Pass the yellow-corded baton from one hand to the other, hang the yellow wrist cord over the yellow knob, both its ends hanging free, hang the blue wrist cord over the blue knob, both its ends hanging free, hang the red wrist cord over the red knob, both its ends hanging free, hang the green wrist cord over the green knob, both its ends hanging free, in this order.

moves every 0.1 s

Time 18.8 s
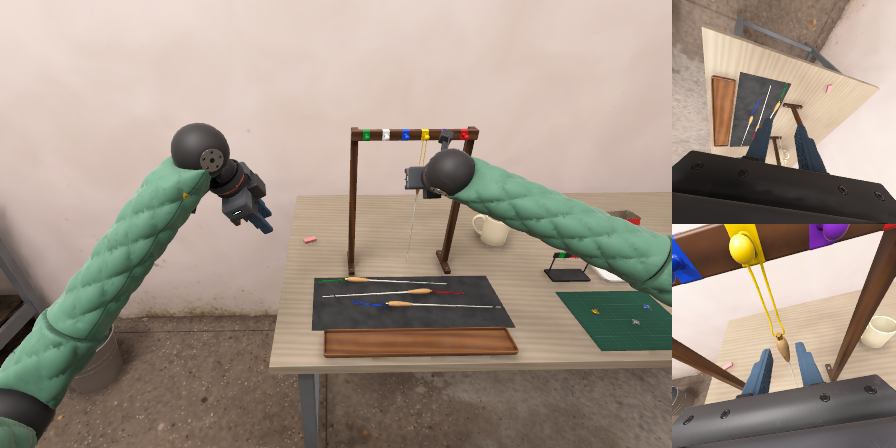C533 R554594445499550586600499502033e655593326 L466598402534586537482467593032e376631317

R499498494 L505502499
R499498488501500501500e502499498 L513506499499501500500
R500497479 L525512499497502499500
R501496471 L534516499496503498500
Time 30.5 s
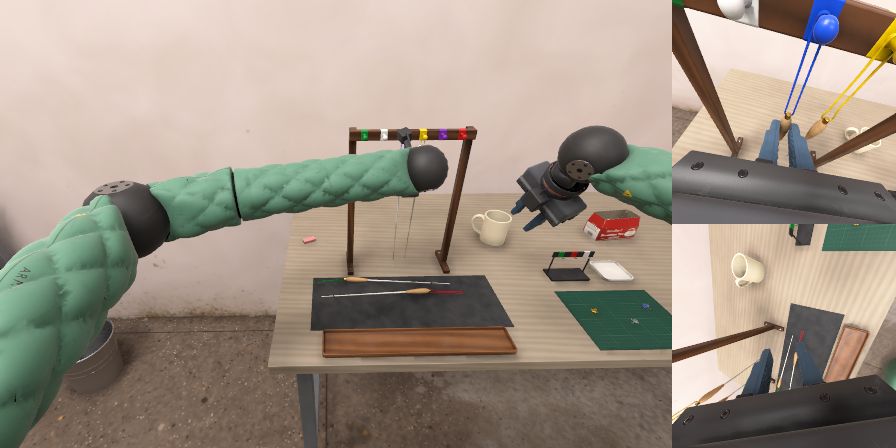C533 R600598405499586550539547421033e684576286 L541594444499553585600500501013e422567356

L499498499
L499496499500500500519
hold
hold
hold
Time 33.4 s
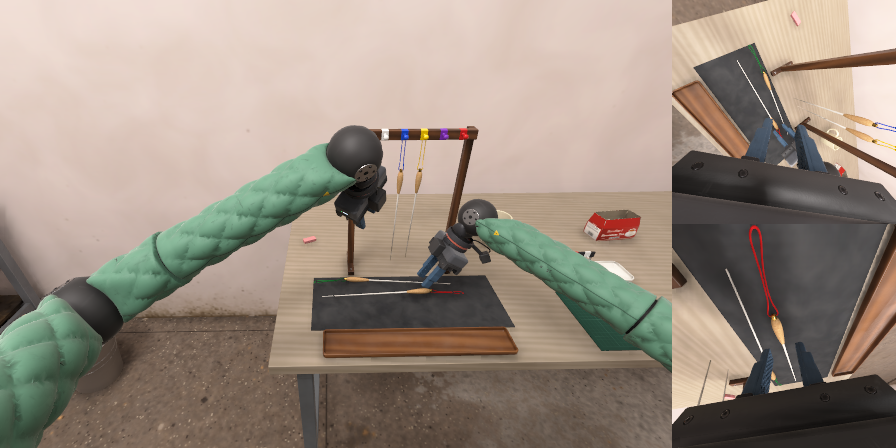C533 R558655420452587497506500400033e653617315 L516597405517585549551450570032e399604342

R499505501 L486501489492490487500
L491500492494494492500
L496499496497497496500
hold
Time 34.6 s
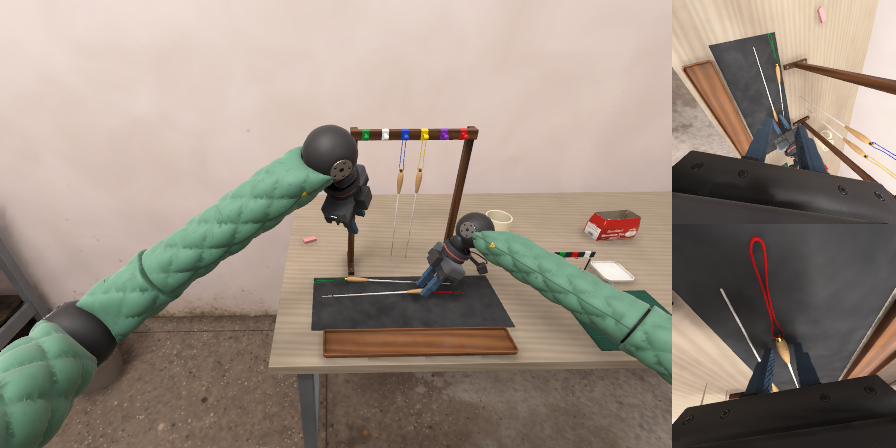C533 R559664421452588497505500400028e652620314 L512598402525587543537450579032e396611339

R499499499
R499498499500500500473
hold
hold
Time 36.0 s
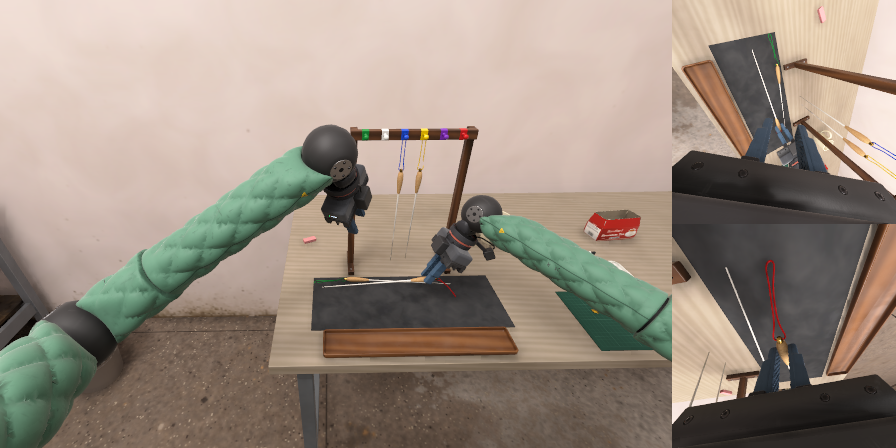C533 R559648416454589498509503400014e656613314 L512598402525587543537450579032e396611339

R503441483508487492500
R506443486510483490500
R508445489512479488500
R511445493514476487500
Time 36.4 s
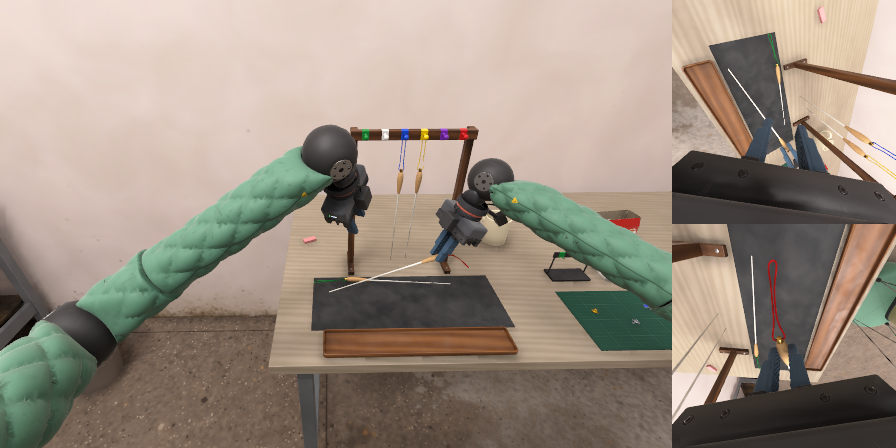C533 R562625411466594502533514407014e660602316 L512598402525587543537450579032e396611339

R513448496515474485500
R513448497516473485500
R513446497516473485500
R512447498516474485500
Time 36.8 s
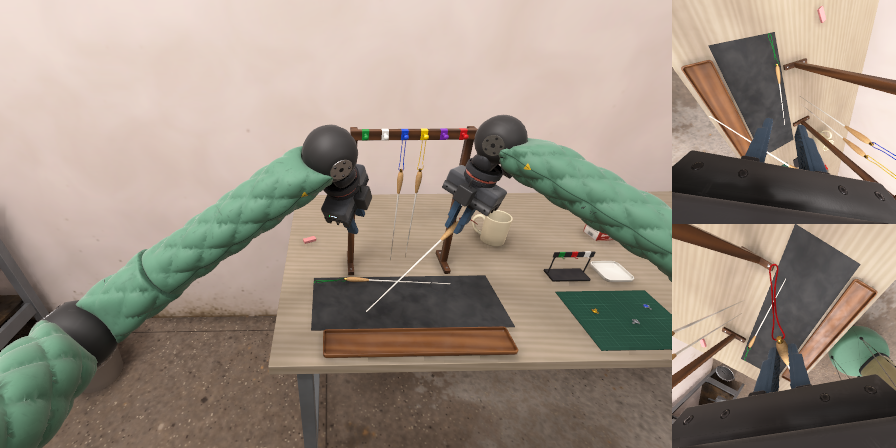C533 R567604410484598514569522430014e662591319 L512598402525587543537450579032e396611339

R511446498516474485500
R511446498516474485500
R511447499516474485500
R511446500516474485500
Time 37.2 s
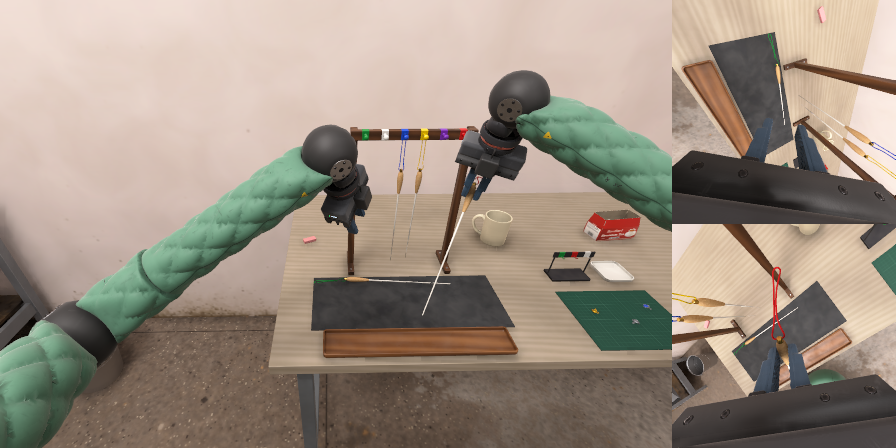C533 R572585410495595530590517461014e664581319 L512598402525587543537450579032e396611339

R509449502516475486500
R507458508513479488500
R505469515510484491500
R502481524506490495500
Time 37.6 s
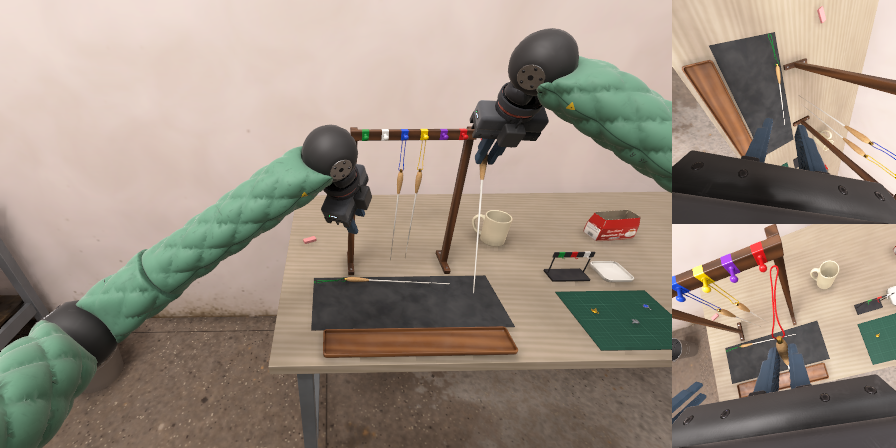C533 R576566414499587549600503497014e666574319 L512598403525587543537450579032e396611339

R500491531504495497500
R499498532
R498501528
R498500520
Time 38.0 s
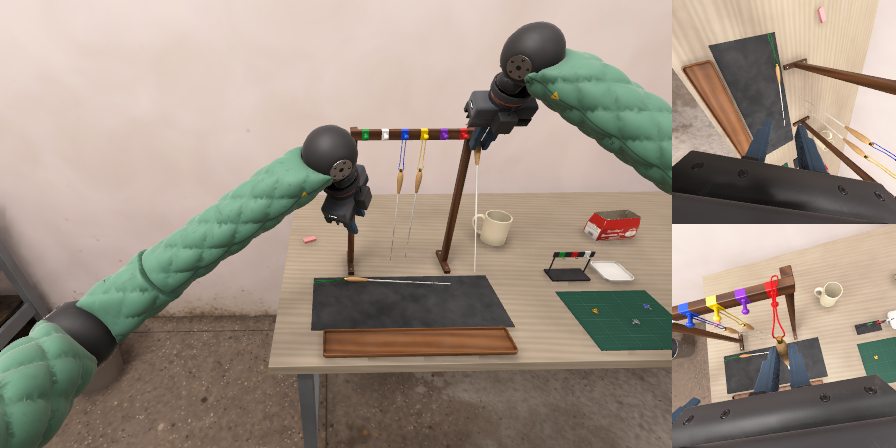C533 R576564426499586551600500502014e661574324 L512598402525587543537450579032e396611339

R498499512
R499498504
hold
R499498499
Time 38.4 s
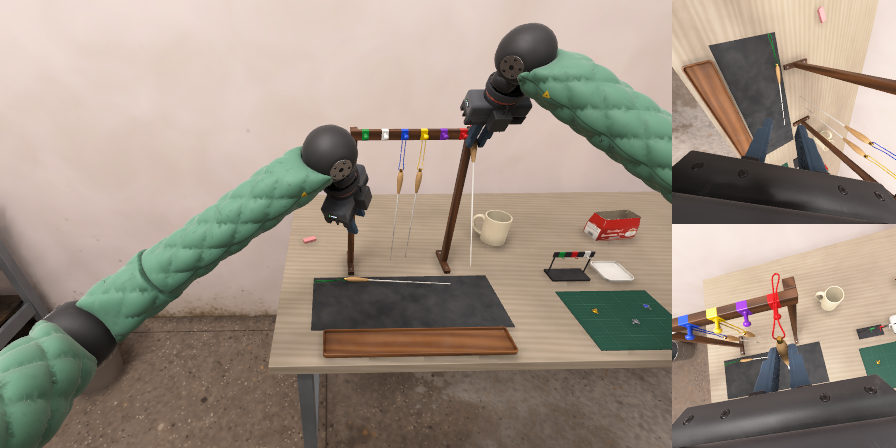C533 R576565430499586552600500502014e660575326 L512598402525587543537450579032e396611339

hold
hold
hold
R499499501
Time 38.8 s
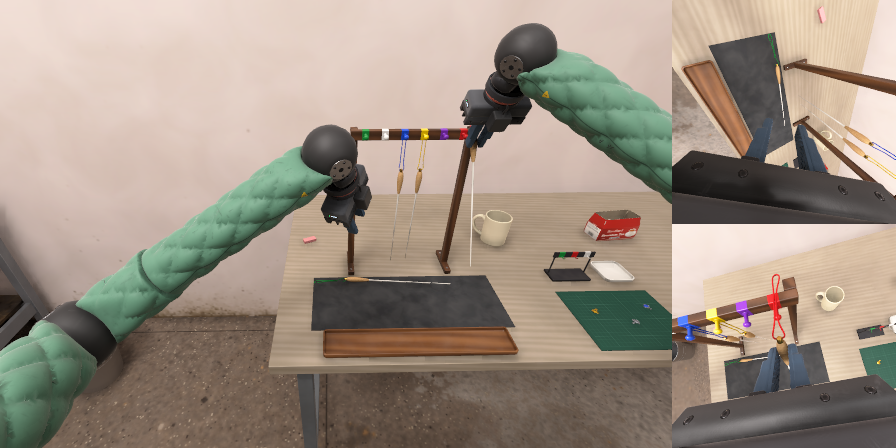C533 R576565430499586552600500502014e660575326 L512598402525587543537450579032e396611339

R499501504
R498504508
R498505511
R498506511
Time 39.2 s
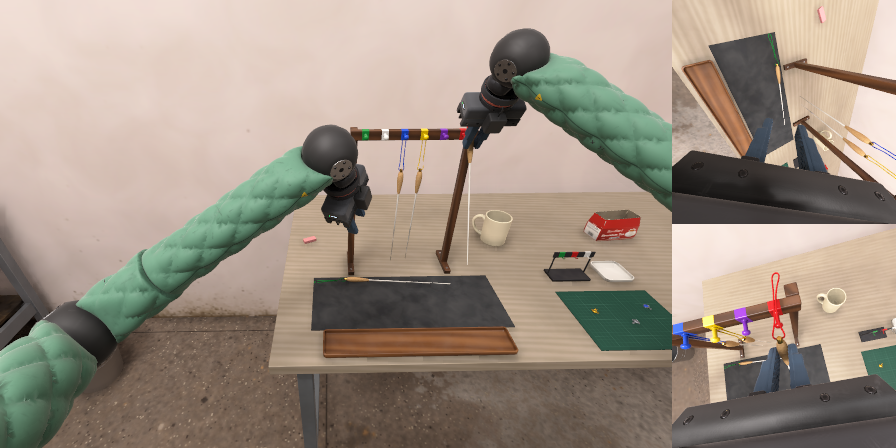C533 R576567434499586551600500502014e658576328 L512598402525587543537450579032e396611339

R498507508
R499507503
R500507500
R500507499
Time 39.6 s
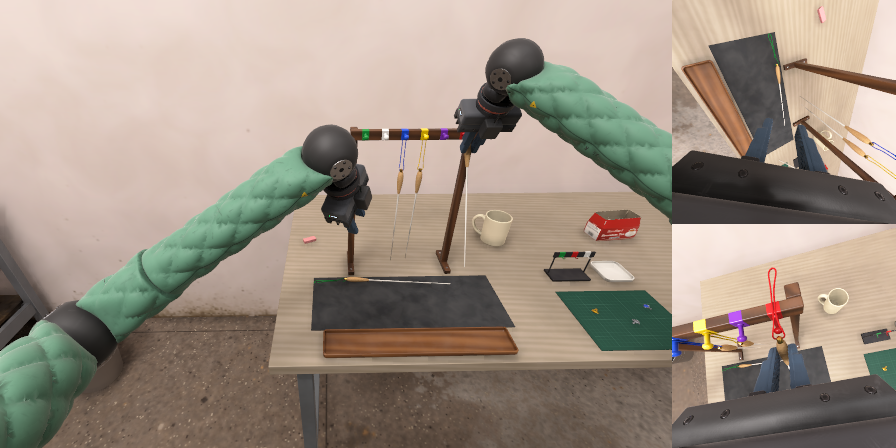C533 R576571436499586552600500502014e658577328 L512598402525587543537450579032e396611339

R499507499500499500500
R498507500
R499507500500500500500e497504502
R499506500e498501502
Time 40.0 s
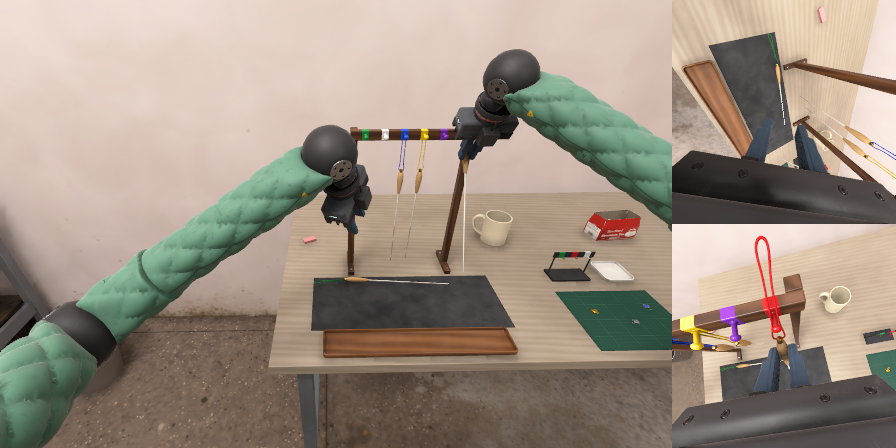C533 R576575437499586551600500502014e658578327 L512598402525587543537450579032e396611339

R499503500e498501502
R499501499e495505504
Re495504504
hold
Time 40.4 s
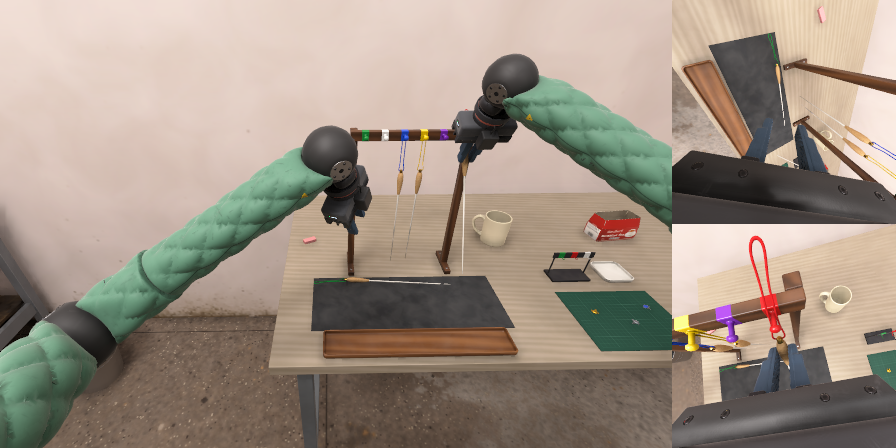C533 R576576437499586551600500502014e659579327 L512598402525587543537450579032e396611339

hold
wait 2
R498501500501500500500
R498504502503500500500
R498508504507500500500
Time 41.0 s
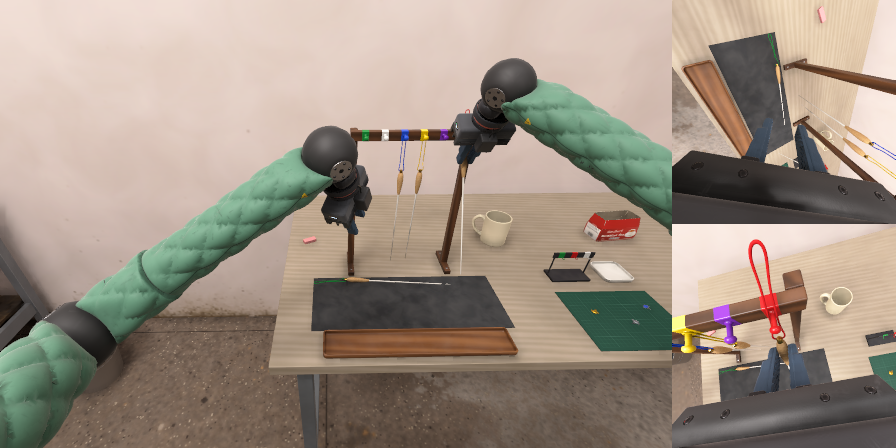C533 R576578438499584554600500502014e659579326 L512598402525587543537450579032e396611339

R499511505510500500500
R499514507514500501500
R499515507515500501500
R499513505514500500500
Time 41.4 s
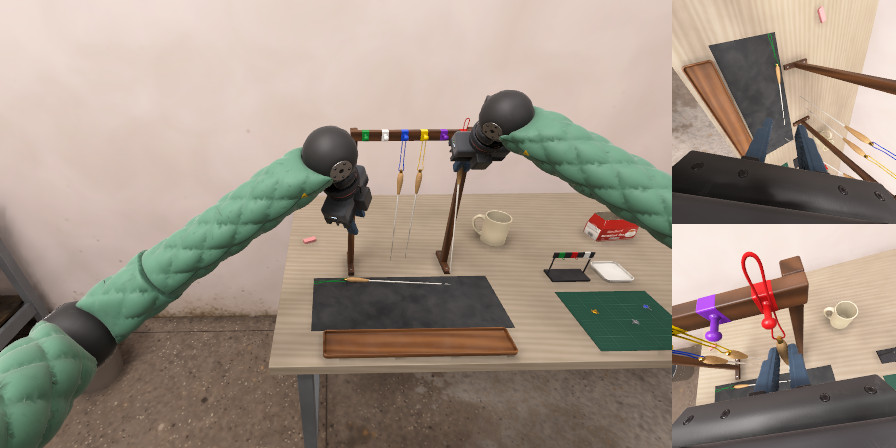C533 R576584441498573568600500502014e662583321 L512598402525587543537450579032e396611339

R499512504512499500500
R498512503512499500500
R499512503511500500500
R499512503511500500500
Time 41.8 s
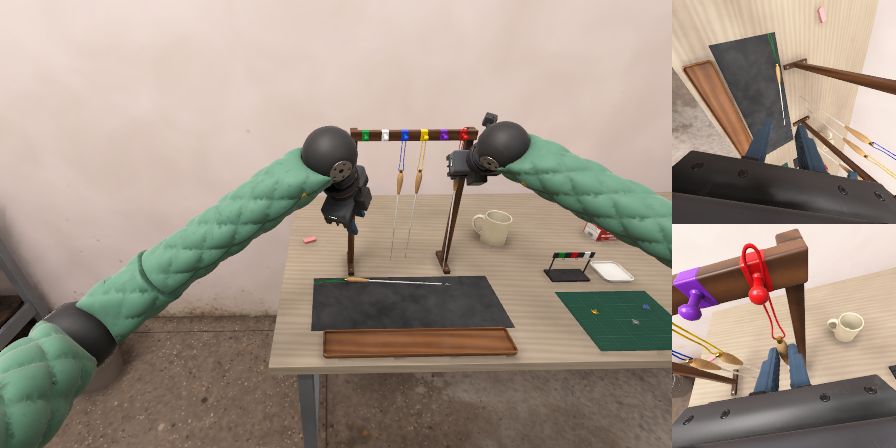C533 R576589443498562578600500502014e665588316 L512598402525587543537450579032e396612339

R499511503510500500500
R499508502509500501500
R499505501507500501500
R499502500
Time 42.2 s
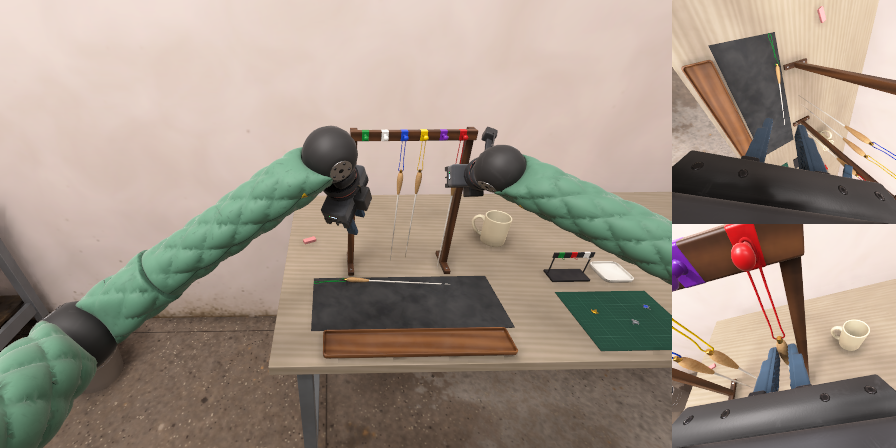C533 R576594445498552585600500503014e667591313 L512598402525587543537450579032e396612339

hold
hold
R499499499500500499519
hold
R499498498500500500500
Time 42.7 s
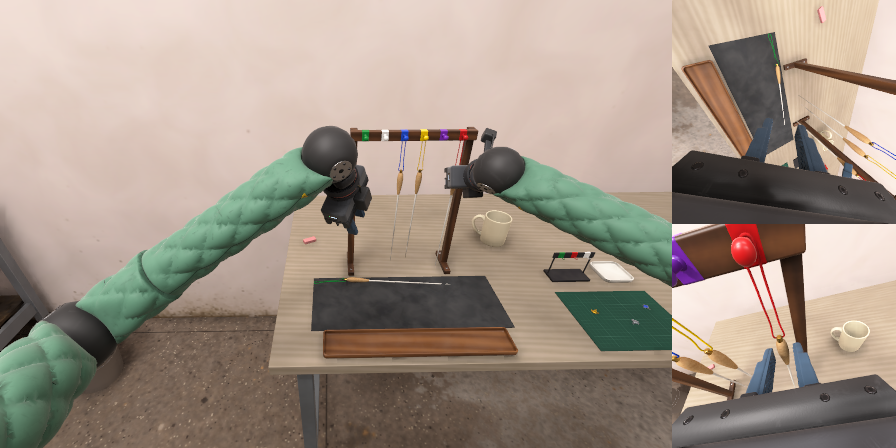C533 R576594445498551586600500503026e667592313 L512598403525587543537450579032e396612339

hold
hold
hold
hold
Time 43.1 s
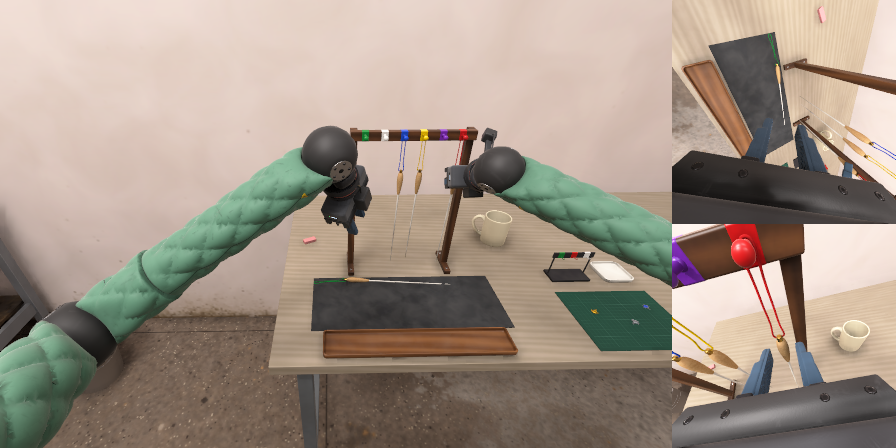C533 R576594445498551586600500502033e667592312 L512598402525587543537450579032e396612339

hold
R499498495 L500505500497499498500
R500497489 L501514502494497496500
R500497480 L502528506489495494500
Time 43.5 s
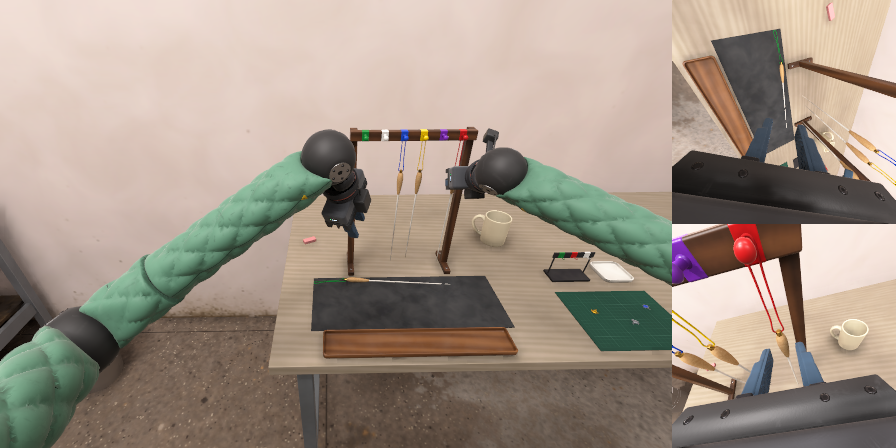C533 R576594442498551586600500502033e667591311 L513602403527588539533454582032e397614338

R500497473 L503539509484493491500
R500497466499500500500e510494487 L504549511480491488500
R502496462498501500500e512490485 L503555513477490487500
R504498460493501500500e513487485 L504558515477490487500
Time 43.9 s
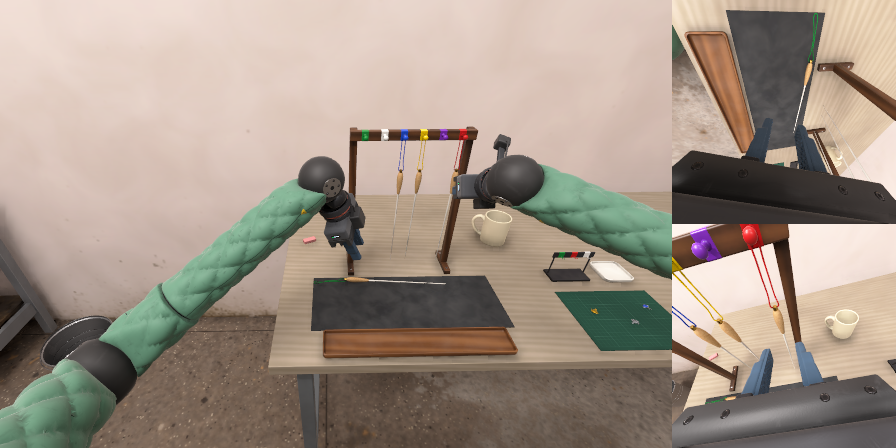C533 R577593428499553585600500502033e673588305 L514623409538591515516477596032e402627333

R507502460488501499500 L504554517480491488500
R512505461481501499500 L502549521484492490500
R514507462477502499500 L501542525489494493500
R515506465476502499500 L500536529494497496500
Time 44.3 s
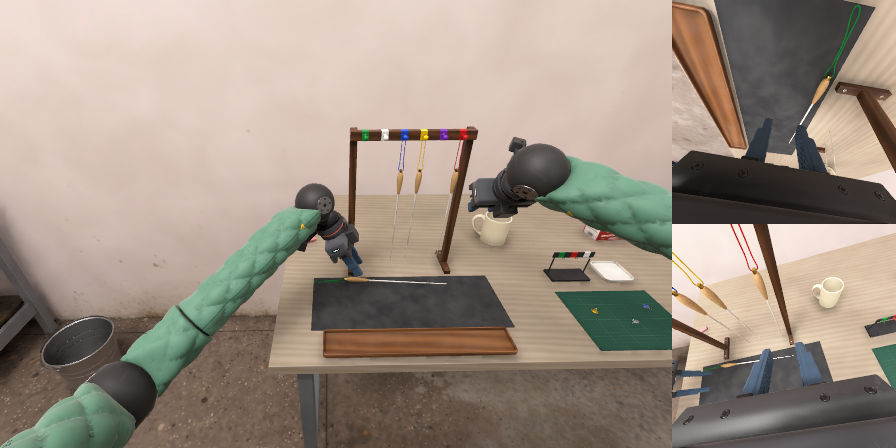C533 R581595415500571571600500500033e678581299 L516642417548588501505496600032e409636328

R513505469478502498500 L499532532497498498500
R510503478483501499500 L499526529499499499500
R506501485488501499500 L498522525
R502499492 L498515519500499500500
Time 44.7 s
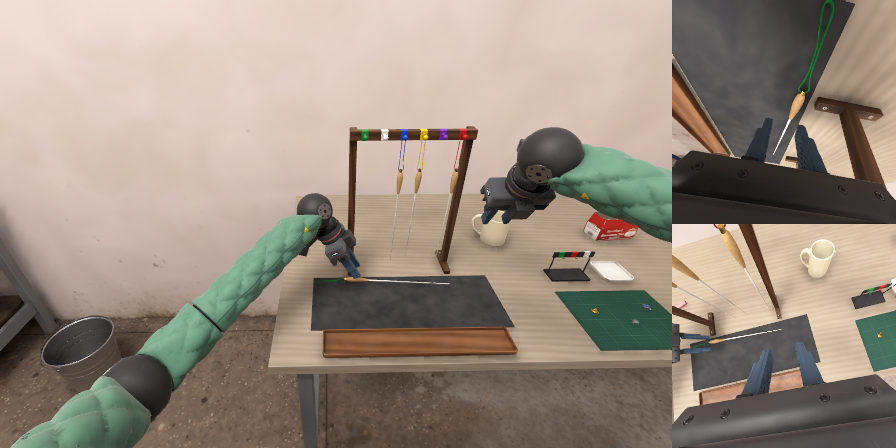C533 R586598405503586550600498498033e678578298 L516655431550587498503500600032e415636330

R499498496498500500500 L499508511
L499503505
L499500501501500500500
hold
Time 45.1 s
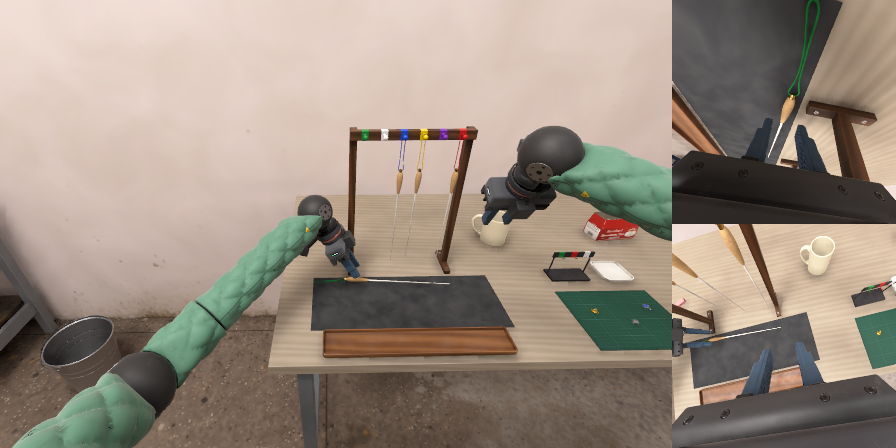C533 R586598404503587550600498498033e678578298 L515657433550587499503500600032e417635331

hold
L497502500500501500495
L495507500500502500500
L495512500500502499500
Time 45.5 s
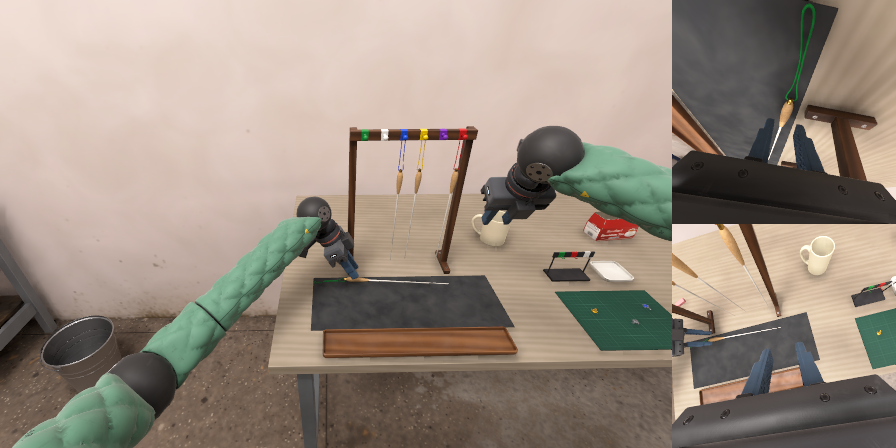C533 R586598404503587550600498498033e678578298 L515659433550587498504500600027e417635331

L497514500
L498512499500501500500
L499507499
L499503499
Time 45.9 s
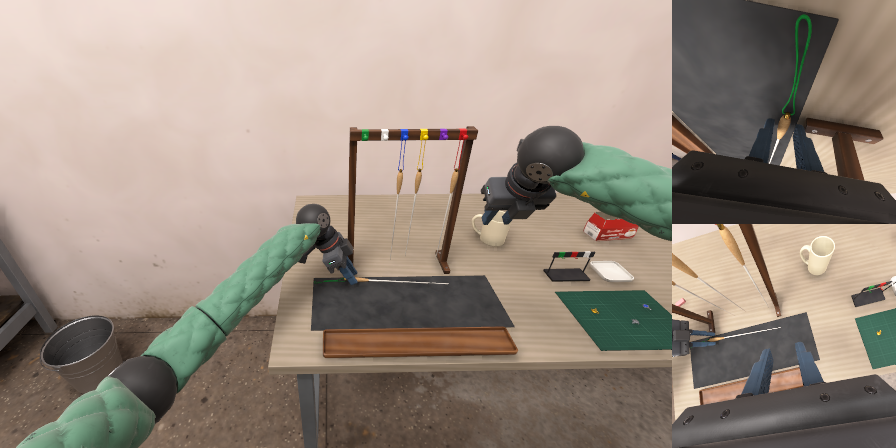C533 R586598404503587550600498498033e678578298 L514665433550587497506500600027e417636330

hold
hold
L499497499501500500473
hold
hold
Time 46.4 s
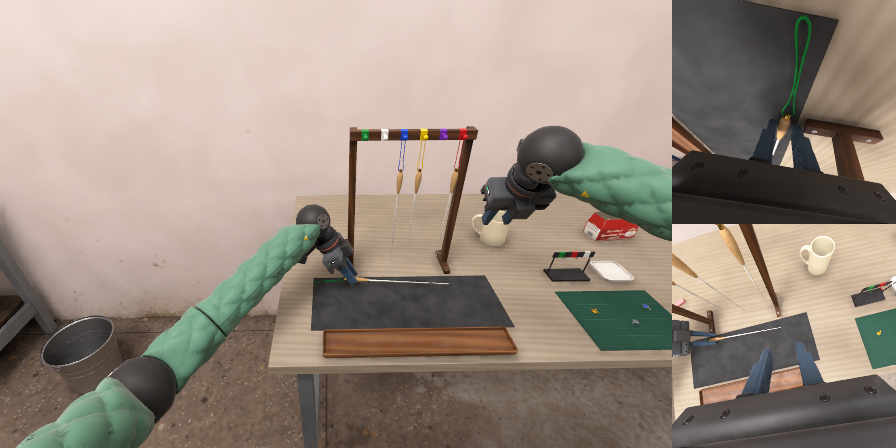C533 R586598404503587550600498498033e678578298 L514665433550587498506500600014e417636330

hold
hold
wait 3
L500494497
L500489495
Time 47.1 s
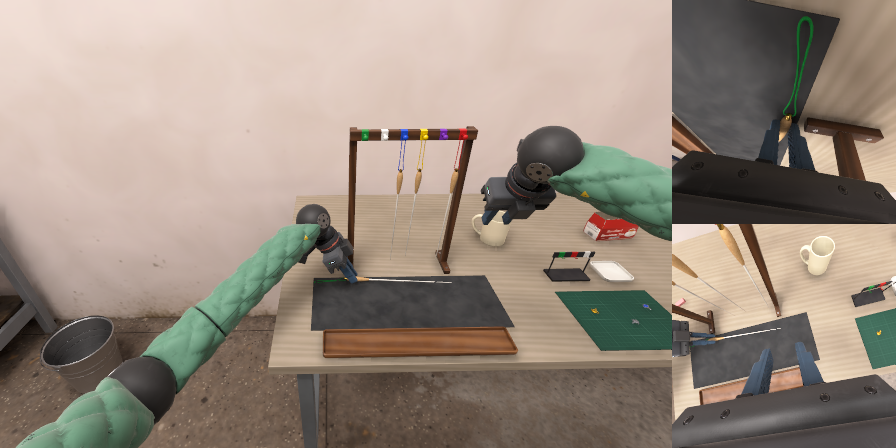C533 R586598404503587550600498498033e678578298 L514664433550587498506500600013e417636330

L499481491
L499475487e501498502
L499467480501502501500e499497502
L500461474502504502500
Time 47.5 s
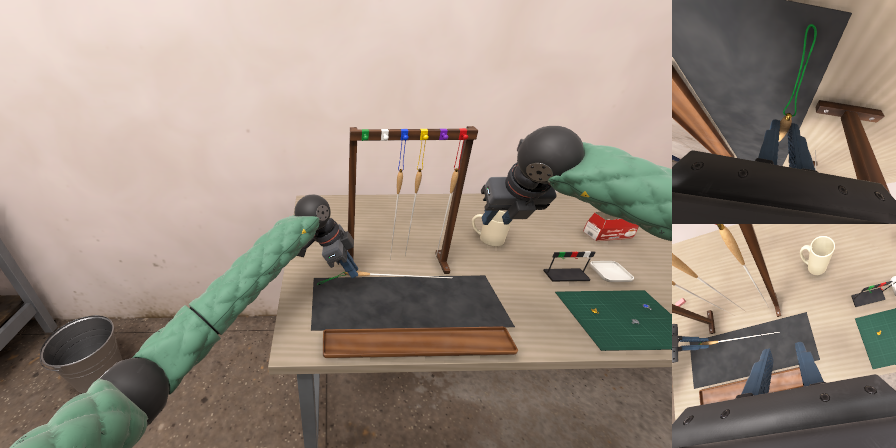C533 R586598404503587550600498498033e678578298 L514655428549587498506499600013e414636329

L500456468503506503500
L500454464504508505500
L500453466506511507500
L500451471508515508500
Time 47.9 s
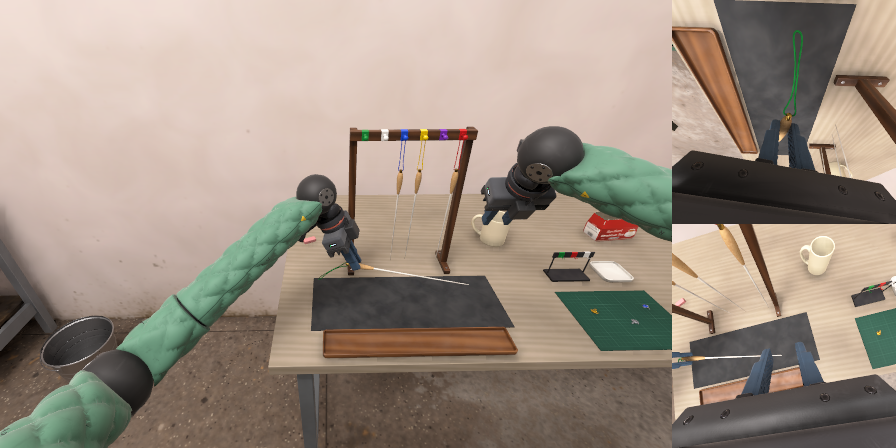C533 R586598404503587550600498498033e678578298 L514635414542591500520491598013e408632331

L500450479510519510500
L501450487512521512500
L502448493514524514500e507454527
L503447495515525515500e509452526
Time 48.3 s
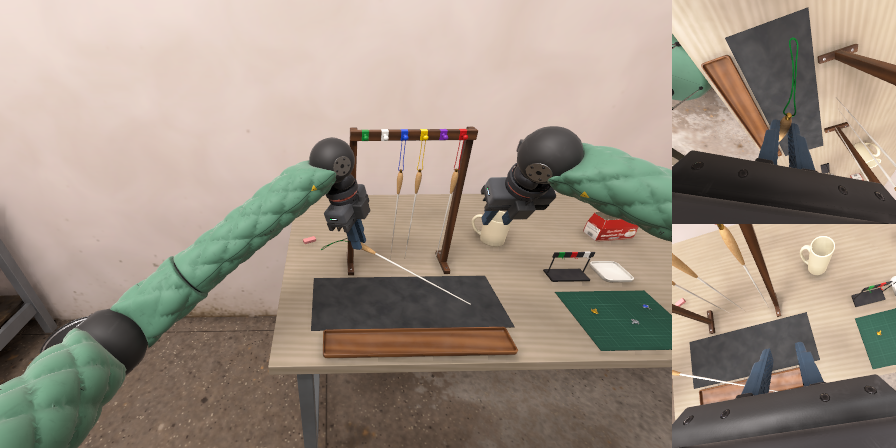C533 R586598404503587550600498498033e678578298 L515614409526596506551481584013e406617339

L503448496515525515500
L502448497515525515500
L501447498515525515500
L502449498515524515500
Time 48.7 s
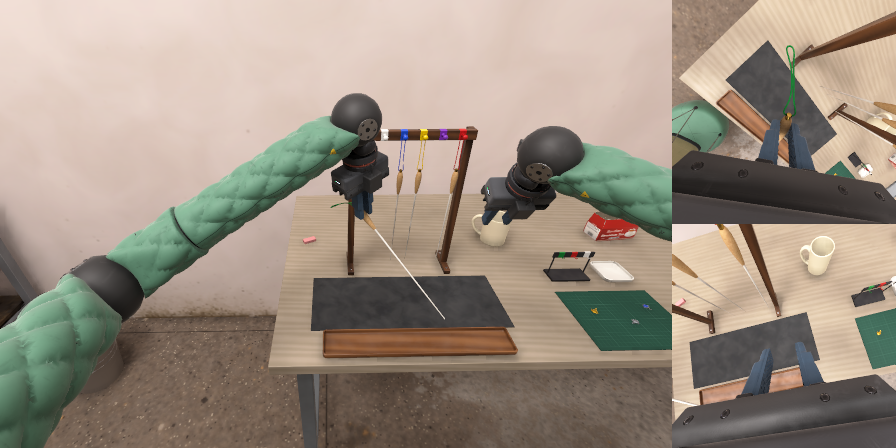C533 R586598404503587550600498498033e678578298 L516594409509597521581480556013e407595348

L503448498515525515500
L503448499515525514500
L503449500515524513500
L503452502514522513500
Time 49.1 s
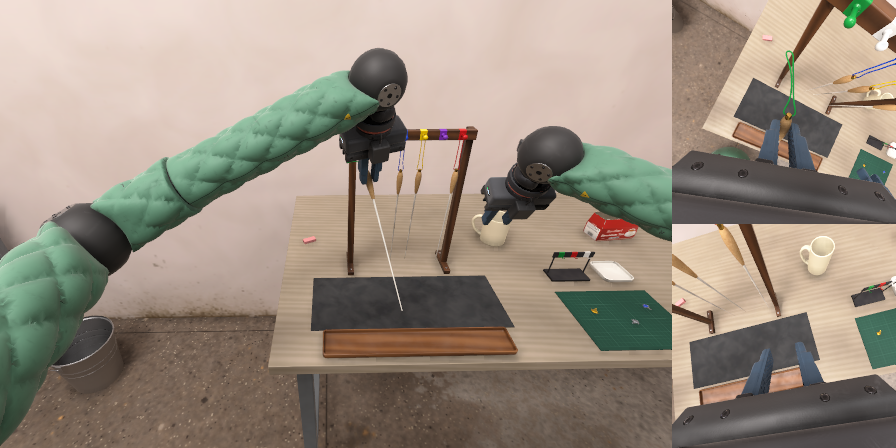C533 R586598404503587550600498498033e678578298 L518576409501593537596489525013e406574352

L503460509511518511500e502457504
L502472516508514508500e500458502
L499485525505508504500e502473502
L498493530503504502500
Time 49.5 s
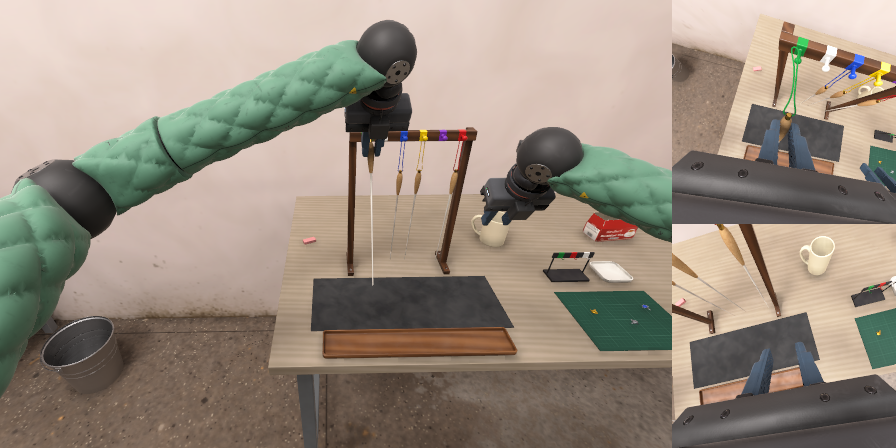C533 R586598404503587550600498498033e678578298 L519564416499587549600500503013e405557353

L498500531
L499501528
L499500519
L499499512
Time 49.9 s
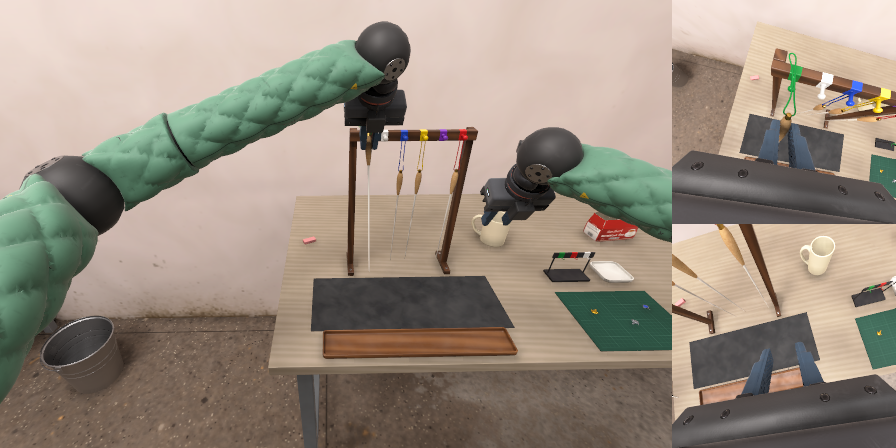C533 R586598404503587550600498498033e678578298 L519565428499587549600500502013e408556354

hold
hold
hold
L499499499
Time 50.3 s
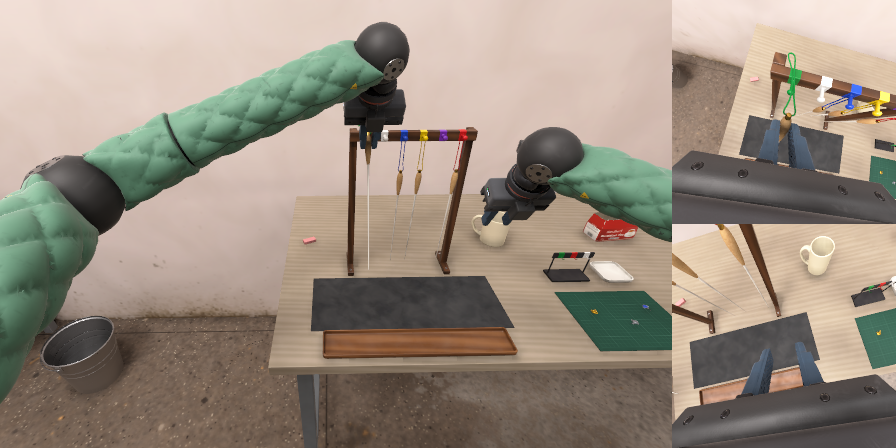C533 R586598404503587550600498498033e678578298 L519565429499587550600500502013e409556354

hold
hold
L499500501
L499502504
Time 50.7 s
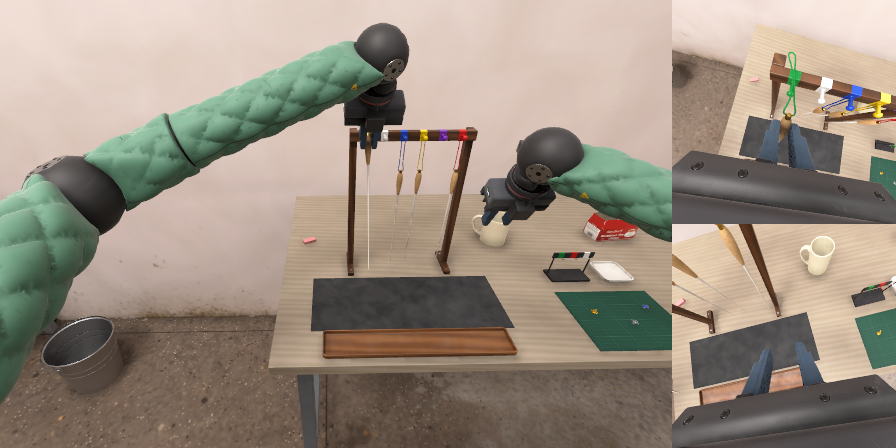C533 R586598404503587550600498498033e678578298 L519565430499587550600500502013e409556354

L499504508
L499506510
L499507511500501500500
L499508509
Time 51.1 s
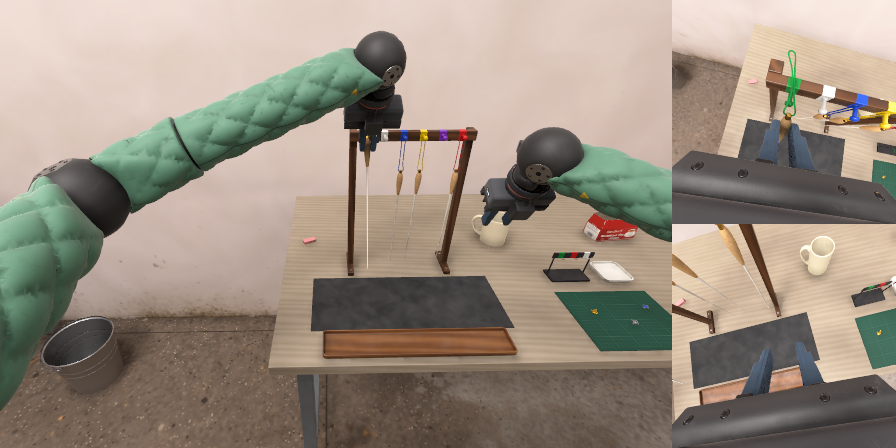C533 R586598404503587550600498498033e678578298 L519569434499587549600500501013e410557354

L498507505
L498508502501500499500
L498508500
L499509499
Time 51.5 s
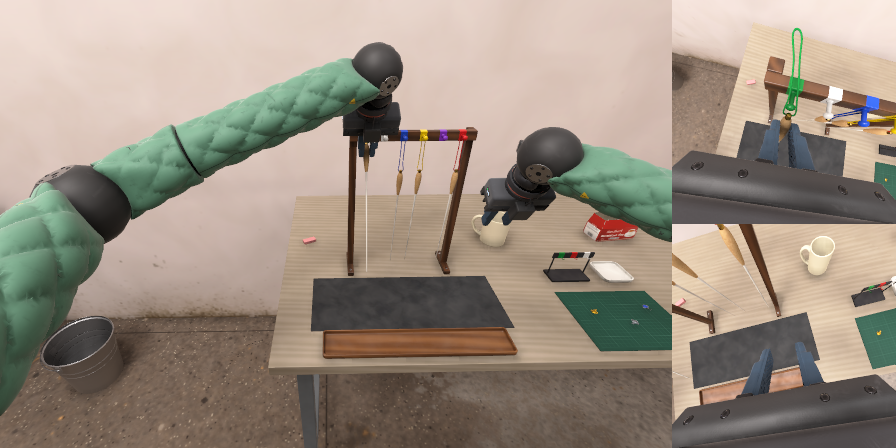C533 R586598404503587550600498498033e678578298 L518573436500587550600500501013e409560354

L499508499
L500508500
L499506500
L499504499
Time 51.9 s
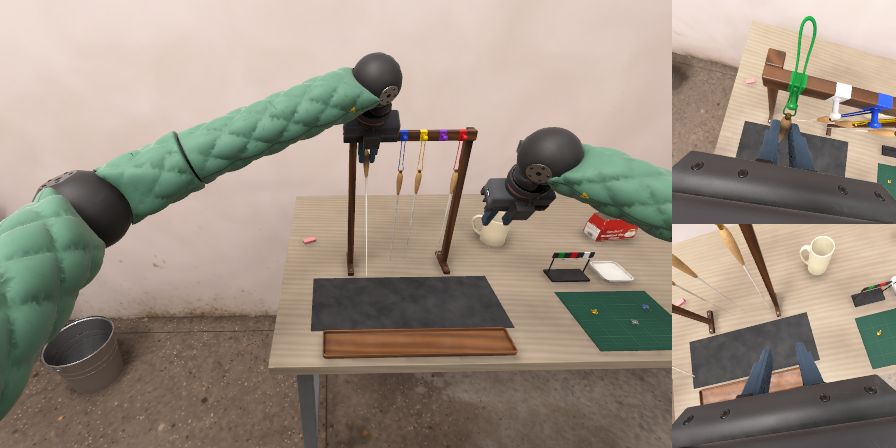C533 R586598404503587550600498498033e678578298 L519576436500587550600500501013e409562354

L499501499
hold
hold
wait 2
L499501500501500500500
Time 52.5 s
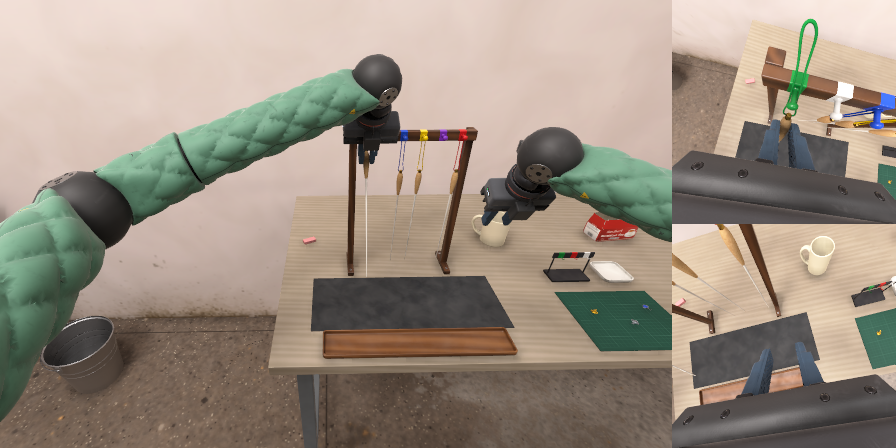C533 R586598404503587550600498498033e678578298 L519577437500587550600500501013e409562354

L499504501503500500500
L498508504506500500500
L498511505510500500500
L499514506513500500500
